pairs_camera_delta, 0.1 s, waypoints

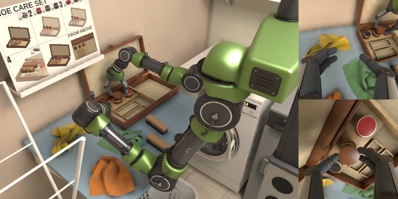R -168 -32 1509, 1 81 58, 100 0 -2, 45, tips 0 -30 145, 12 31 146, -12 33 147. L -232 65 1233, -33 16 93, 88 -31 37, 55, tips 0 37 145, 12 -36 147, -12 -35 146. Base. Camera 1815, -1 -81 -59

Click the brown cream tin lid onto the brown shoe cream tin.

R: position x=+0 y=+4 z=+5 rotation rx=+0.0 ry=+0.0 rz=+0.1 grip=-14 thumb thumb_x=+0 thumb_y=+20 thumb_z=-6 index index_x=+0 index_y=-18 index_z=-5 middle middle_x=+0 middle_y=-20 middle_z=-5 | L: position x=+0 y=-1 z=+0 rotation rx=+0.3 ry=-0.3 rz=-0.8 grip=-1 thumb thumb_x=+0 thumb_y=+0 thumb_z=+0 index index_x=+0 index_y=+0 index_z=+0 middle middle_x=+0 middle_y=+0 middle_z=+0 | base forward=+0 left=+0 turn_left=+0.0
